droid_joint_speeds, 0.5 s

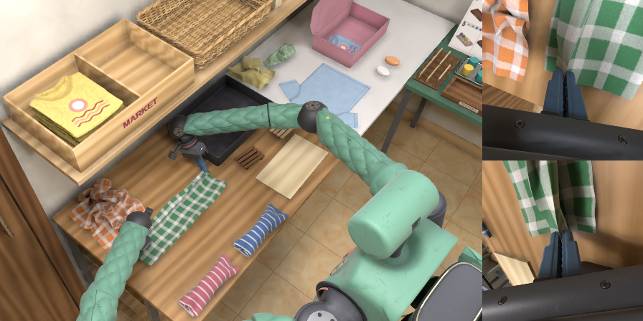R joints 78 22 -92 66 102 -105 -52, 850 -110 852, -54 -6 -84, 84 10 -54, 2. L joints 94 52 -115 107 68 -61 -21, 792 300 854, 28 3 -96, -95 -11 -28, 2. Torso joints 695. Base. Camera -25 700 2474, 39 -46 -80, -73 -68 4

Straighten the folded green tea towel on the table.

[-0.06, -0.05, 0.00, -0.12, 0.01, -0.05, -0.06, 0.99, -0.06, -0.06, 0.01, -0.12, 0.21, -0.03, -0.14, 1.00, 0.002, 0.000, 0.000, 0.000]
